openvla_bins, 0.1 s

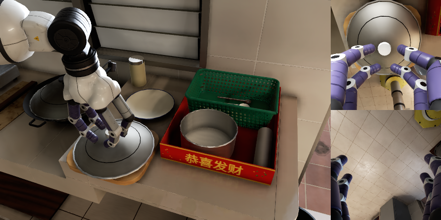R 240 760 -471, 4 78 62, -32 -58 75, 202, tips 29 -117 235, 29 116 235, -29 116 235, -29 -116 235. L -183 72 834, 10 75 66, 88 24 -40, 57, tips 29 42 235, 29 -41 235, -29 -26 231, -29 26 231. Camera 1553, -4 -78 -62

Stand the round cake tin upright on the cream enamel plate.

128 128 128 128 128 128 255 128 128 128 128 128 128 128 128 128 128 128 128 135 124 126 127 127 129 147 128 138 127 128 119 127 128 117 128 128 138 128
